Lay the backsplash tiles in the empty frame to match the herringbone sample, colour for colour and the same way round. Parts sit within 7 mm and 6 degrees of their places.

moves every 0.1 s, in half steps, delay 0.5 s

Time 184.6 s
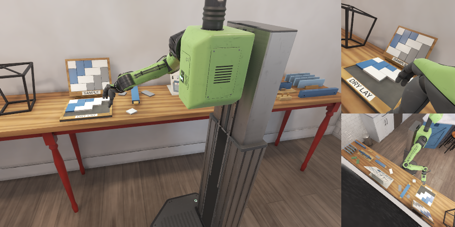C530 R416630501462592504450476584064t515507625i523586625m506587625r490540566e505582525

B463502429
B461503426
B460503422
B460503424
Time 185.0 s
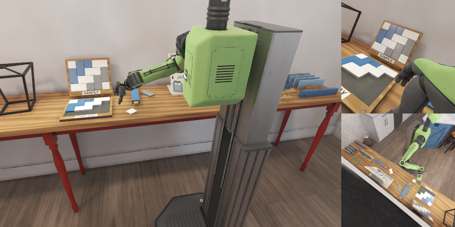C530 R436630518463593508461476589064t515507625i523586625m506587625r490540566e530582532

B461503427
B464502431
B468502438
R497500500 B473502446
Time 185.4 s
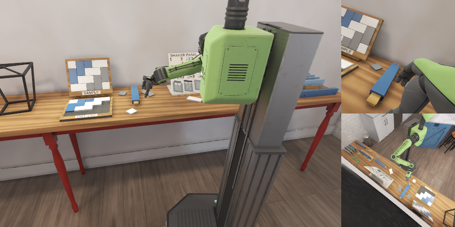C530 R476630543466592516481476595064t515507625i523586625m506587625r490540566e573581536

B478501456
B483501469
B489501481
R496500501 B496501492
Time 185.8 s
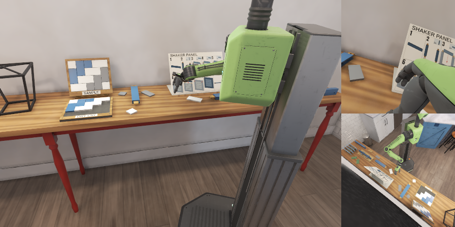C530 R521630557470592523502476597064t515507625i523586625m506587625r490540566e612581531

R494500500
hold
hold
hold
